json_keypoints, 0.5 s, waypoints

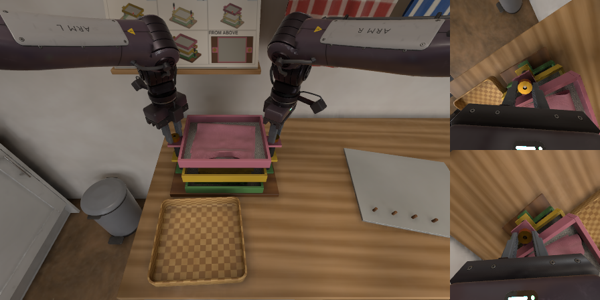R 573 -150 186, 0 0 -100, -82 58 0, 28. L 573 154 185, 0 -1 -100, 81 -58 0, 29. Base. Head 0 47. Camera 136 0 593, 68 0 -73, 0 -100 0
{"right": {"points": [573.2, -149.9, 305.5, 593.0, -163.9, 185.5, 553.6, -136.1, 185.5]}, "left": {"points": [573.5, 154.4, 305.5, 593.2, 139.5, 185.6, 553.7, 168.0, 185.4]}, "base": [0.0, 0.0, 0.000], "head": [-0.001, 0.820]}

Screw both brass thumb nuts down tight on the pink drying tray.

{"right": {"points": [573.6, -150.3, 304.9, 588.9, -161.4, 185.0, 558.7, -139.7, 184.9]}, "left": {"points": [572.5, 153.7, 305.3, 600.5, 136.7, 185.6, 545.8, 169.4, 185.1]}, "base": [-0.1, -0.2, 0.000]}
